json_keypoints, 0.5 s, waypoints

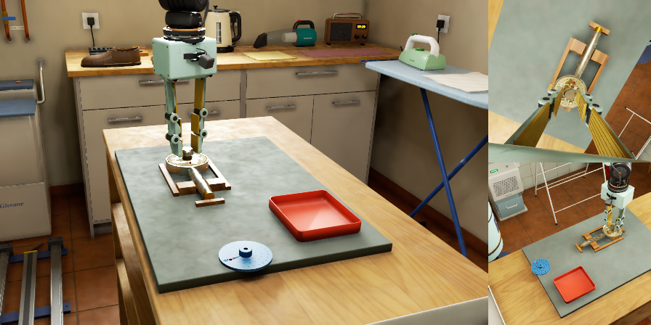R 619 -493 82, 0 0 -100, -29 96 0, 38. Camera -480 -229 483, 87 -32 -37, -34 -94 2
{"arm": {"points": [619.2, -492.4, 202.1, 627.3, -520.2, 82.1, 610.8, -464.9, 82.1]}}

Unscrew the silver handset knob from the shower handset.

{"arm": {"points": [618.8, -492.2, 202.1, 624.4, -510.3, 82.1, 612.8, -474.4, 82.0]}}
